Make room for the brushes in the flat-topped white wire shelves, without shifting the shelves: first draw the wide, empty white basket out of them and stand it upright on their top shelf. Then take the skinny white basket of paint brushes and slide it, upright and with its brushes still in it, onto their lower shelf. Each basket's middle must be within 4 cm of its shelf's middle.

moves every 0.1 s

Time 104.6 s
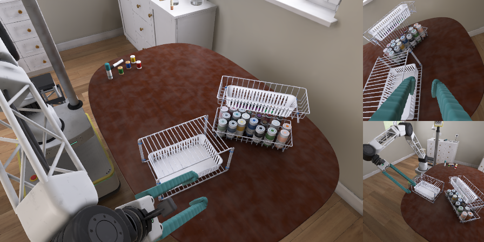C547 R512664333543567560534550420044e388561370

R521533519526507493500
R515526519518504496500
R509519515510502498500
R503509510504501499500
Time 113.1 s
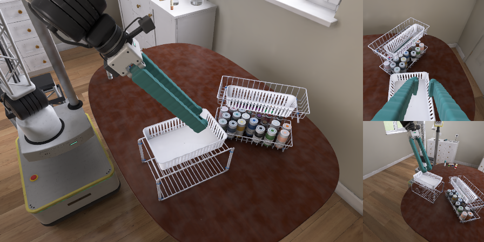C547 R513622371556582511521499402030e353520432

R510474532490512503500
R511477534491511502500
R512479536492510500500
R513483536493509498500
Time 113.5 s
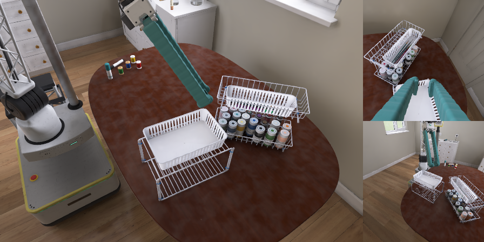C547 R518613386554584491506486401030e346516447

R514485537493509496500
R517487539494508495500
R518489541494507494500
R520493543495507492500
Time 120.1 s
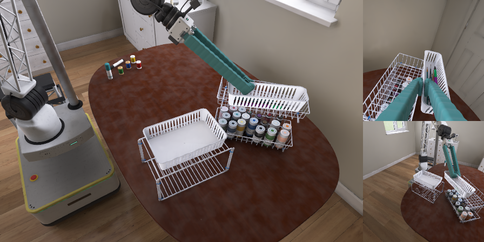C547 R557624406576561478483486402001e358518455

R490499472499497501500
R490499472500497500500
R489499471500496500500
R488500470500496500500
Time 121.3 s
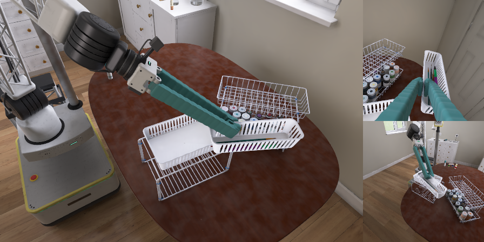C547 R536624359580560496506486401001e353519435

R470506453499494501500
R468507454500494501500
R466507455500494500500
R465508456500493500500
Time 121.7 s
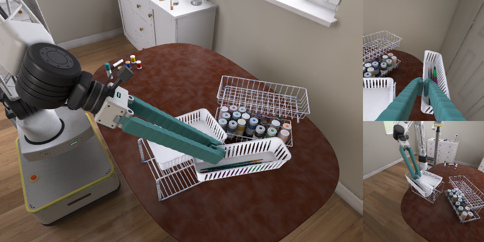C547 R522627340580560505516487402001e353522423

R464509458499493500500
R462510460499493500500
R461511462500494501500
R459513464500493501500
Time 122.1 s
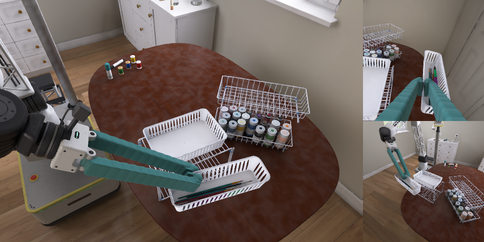C547 R506632323578561513526487404001e352526410

R458514466500493501500
R456515468500493500500
R455517471500493500500
R454518475500493500500
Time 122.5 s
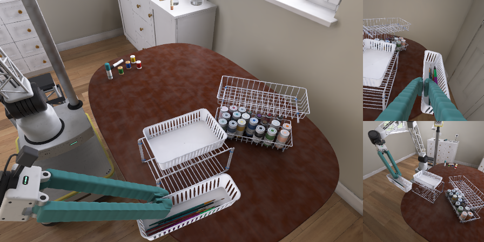C547 R487638310577560521536486408001e349530396

R454520478500492501500
R452522482500492501500
R452524486500492501500
R452525491501492501500
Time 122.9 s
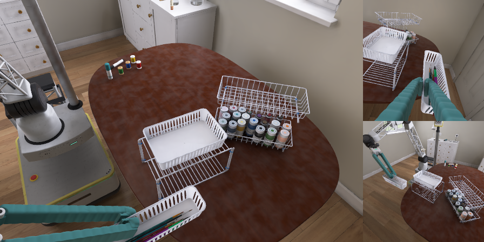C547 R467647303575560529546486412001e344535384

R452527496500492502500
R453529501500492502500
R455529507500491501500
R458532514500491501500
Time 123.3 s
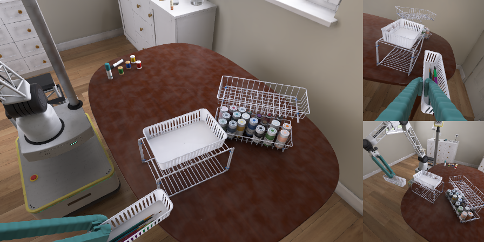C547 R447660304571560538555486418001e339539375

R463533520500491501500
R467533527499492501500
R472532530499493501500
R478529531498494501500
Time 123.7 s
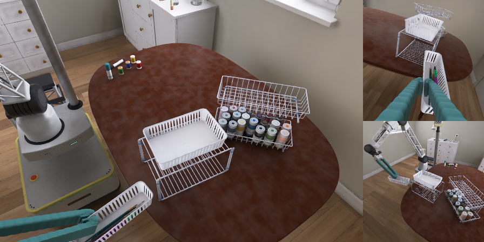C547 R434673315568559543562485423001e335540373

R484525530499495501500
R488520527499496501500
R492515521
R496510515
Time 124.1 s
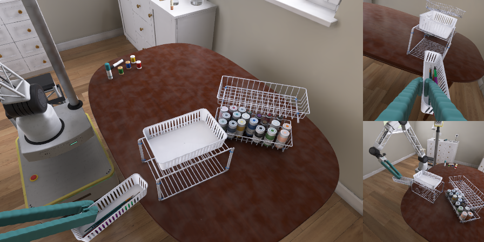C547 R430681325566560545565484426001e334538375

R498506509
hold
R500500501500499500500
hold
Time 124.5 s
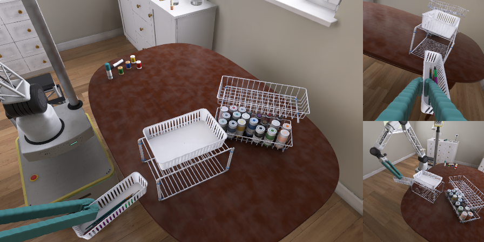C547 R429682327565560546566484427001e334538376

hold
R500500500
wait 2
R500500501
hold
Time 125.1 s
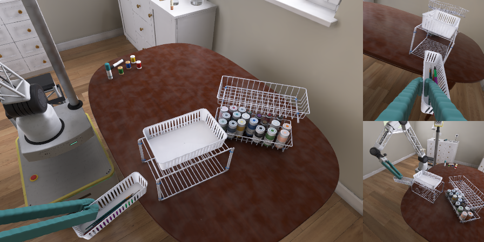C547 R429682327565560546566484427001e334538375

hold
hold
R503501502
R507503506
R512504512501500500500
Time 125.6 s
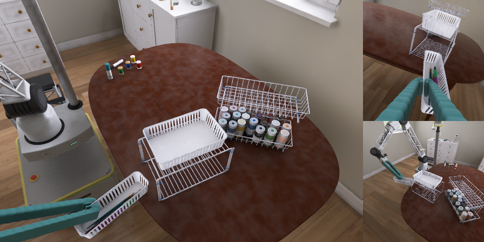C547 R431683328565560546566484427001e335538376

R516505517501502500500
R520505523500503500500
R523505528500505500500
R524504532500507500500
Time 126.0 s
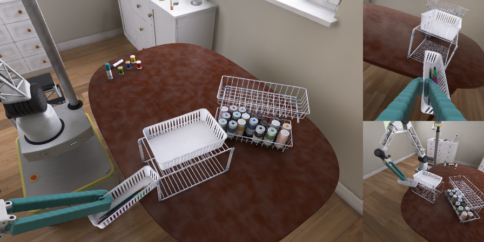C547 R439685338567560544563485424001e338535381

R525503533500508500500
R527502533500508500500
R529502532500508500500
R531501529500508500500
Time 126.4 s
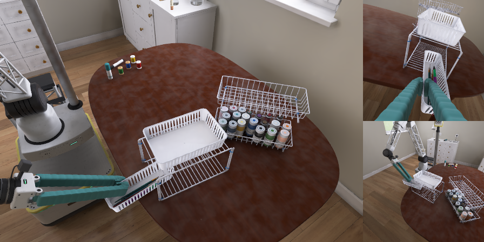C547 R450687351572560535554485417001e340529394

R532500527500508500500
R534500526500508500500
R536500525500507499500
R537500523500506499500
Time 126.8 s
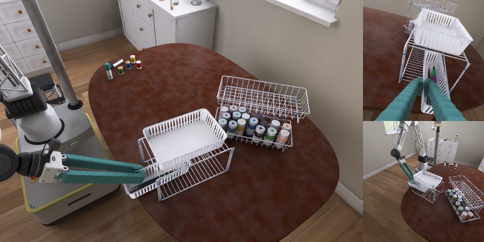C547 R465687362575560527544485411001e344525406

R537501521500504499500
R536501518
R534501516
R531501514
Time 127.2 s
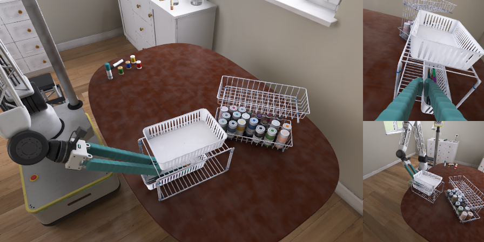C547 R480688370576561524541485410001e350525411

R526502512
R519503509
R513503507
R507502504
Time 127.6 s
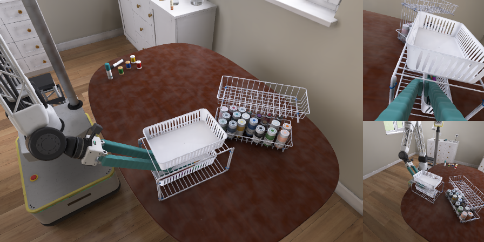C547 R489689374576560524540484410001e355526412

R504502502500500500512
R502501501
R501501500
hold
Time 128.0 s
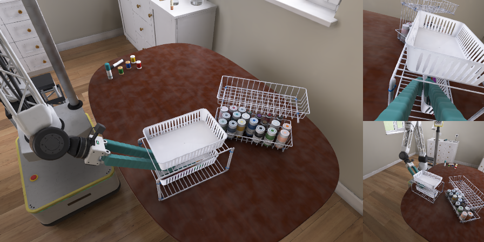C547 R490690375576560524541485410006e356526411

hold
hold
hold
hold
R496497499
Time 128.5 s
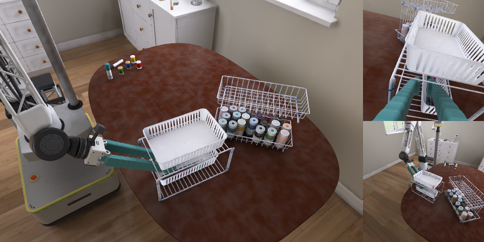C547 R490690375576560524540485410018e357526411

R492493497
R486488495
R481485493
R478482491
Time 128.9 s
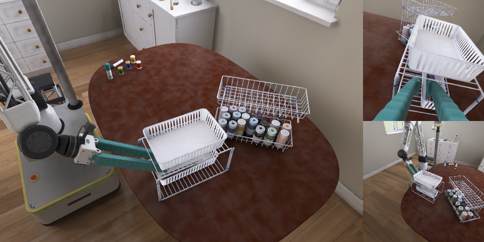C547 R483684373576560524540484410018e352524413

R476482491
R473481489
R469481487
R465480483
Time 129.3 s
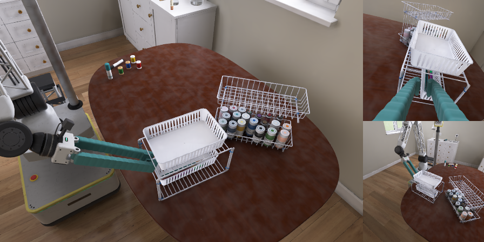C547 R471676368577560524540484410018e343521417

R462479482500500500540
R464476483500500500540
R468475485500500501540
R478479489500500501540
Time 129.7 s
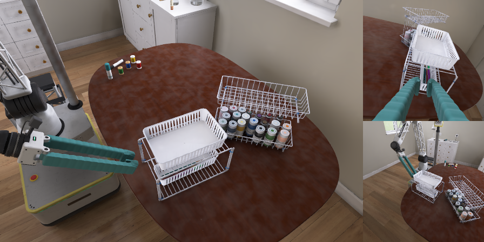C547 R457667361577560523540484410023e333519421

R487484493500499501540
R494492496500500501540
R498498499500500500535
hold
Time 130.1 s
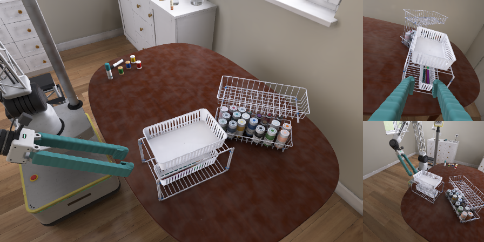C547 R454664359577560523540484410057e330518423

hold
R500499500
hold
hold
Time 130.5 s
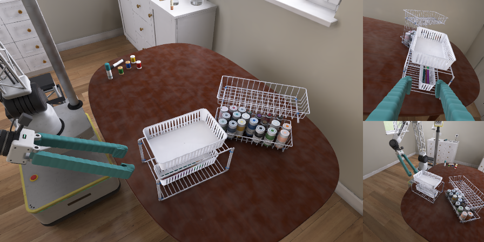C547 R454664359577560523540484410070e330518423

hold
hold
hold
hold
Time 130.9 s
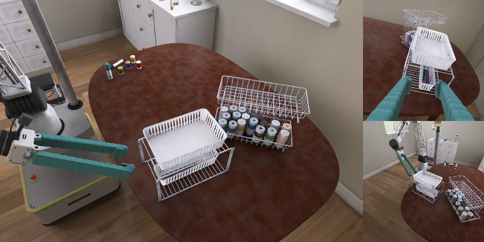C547 R454664359577560523540484410070e330518423

hold
hold
hold
hold
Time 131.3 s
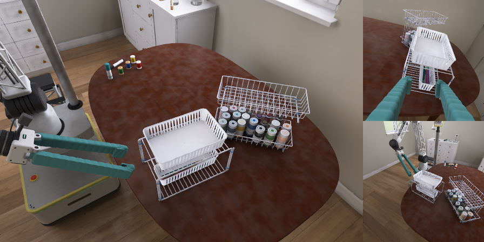C547 R454664359577560523540484410070e330518423

done
